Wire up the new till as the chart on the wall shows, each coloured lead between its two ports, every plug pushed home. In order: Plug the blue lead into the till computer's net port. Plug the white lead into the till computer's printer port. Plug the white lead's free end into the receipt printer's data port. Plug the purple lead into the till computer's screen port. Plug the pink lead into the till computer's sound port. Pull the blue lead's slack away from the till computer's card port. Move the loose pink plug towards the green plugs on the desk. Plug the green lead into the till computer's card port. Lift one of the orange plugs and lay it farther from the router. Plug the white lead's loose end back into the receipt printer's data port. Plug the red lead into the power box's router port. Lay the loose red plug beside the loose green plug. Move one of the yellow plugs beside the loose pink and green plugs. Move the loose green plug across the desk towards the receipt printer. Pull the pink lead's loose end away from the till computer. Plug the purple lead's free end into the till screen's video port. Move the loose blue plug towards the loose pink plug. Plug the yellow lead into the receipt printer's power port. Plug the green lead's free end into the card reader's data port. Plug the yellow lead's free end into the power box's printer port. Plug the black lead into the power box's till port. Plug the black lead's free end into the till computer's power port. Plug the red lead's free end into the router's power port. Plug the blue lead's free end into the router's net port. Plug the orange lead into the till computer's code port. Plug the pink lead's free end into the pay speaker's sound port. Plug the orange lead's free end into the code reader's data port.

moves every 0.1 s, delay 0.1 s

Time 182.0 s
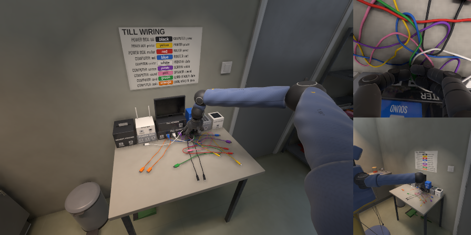C533 R529668458498593536402506480003t500486660i515506658m485518661e618557371 E483532

R501499493
R502498487
R503496483498497500500
R501493482497495500500t500516489
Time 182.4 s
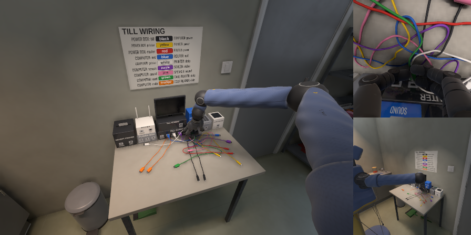C533 R530668454498593536402506480003t500486660i515505657m485517661e621556368 E483532

R496490481494490500500
R492487480491485500500
R490485480489482499500e496490502
R488485479489480498500e492488504
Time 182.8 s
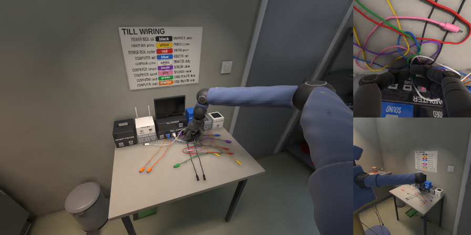C533 R528665446493596526407503463003t500486661i515504657m485517661e622554368 E483532

R484487478491477498500e490489505
R482492477494476498500
R479494477496475498500
R478498475497475499500
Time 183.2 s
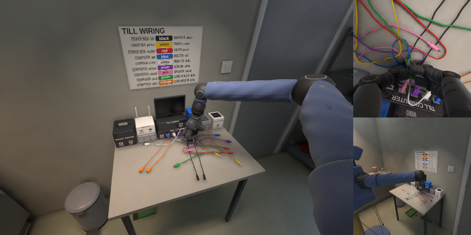C533 R522660437489599513424500435002t500485661i515504656m485517661e618549370 E483532

R478499474498475499500
R478499475499475499500
R477498475499475499500e485496507
R478499476499475499500e484493507
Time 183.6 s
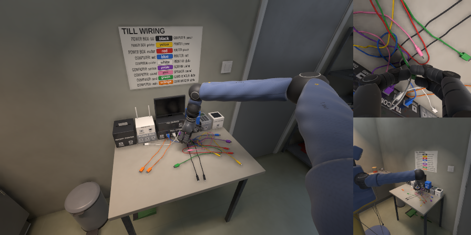C533 R512661427487599507453500412002t500485661i515504656m485517661e614548372 E483532

R479502477499477499500e485498507
R481507479499480499500e485502507
R482512482500482500500
R482514485500484500500
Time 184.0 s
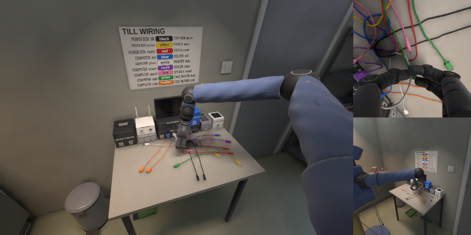C533 R504663418488599502484500401002t500485661i515504656m485517661e608547375 E483532

R484515486500485500500
R485515487500487500500
R490515490500491501500
R494513494500495501500
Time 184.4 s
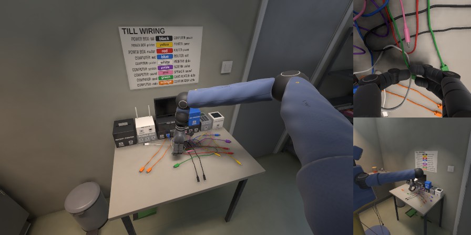C533 R497670413488599499505500400002t500485661i515503656m485517661e603550377 E483532

R497508497
R498506498500499500500
hold
hold
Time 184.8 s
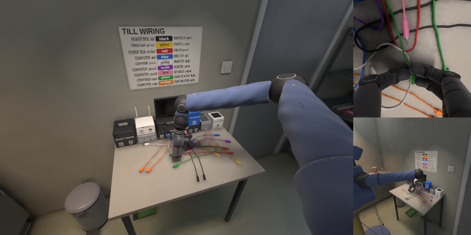C533 R496673412487599499508500400003t500486660i515506659m485517661e602552378 E483532

hold
hold
hold
hold
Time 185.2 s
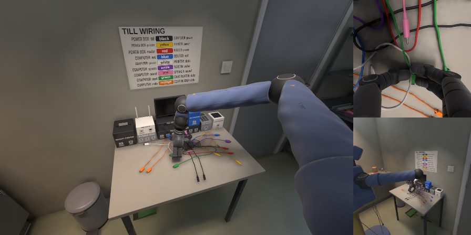C533 R496674412487599499508500400003t500486660i515506659m485517661e602552378 E483532

hold
R499498499500500500500
hold
R500499499
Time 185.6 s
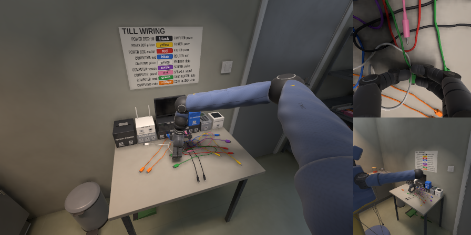C533 R496673412487599499508500400003t500486660i515506659m485517661e603552377 E483532

hold
Rt500515490i500492495
Rt500505495i500502498m500494495
Rt500491499i500516501m500505498
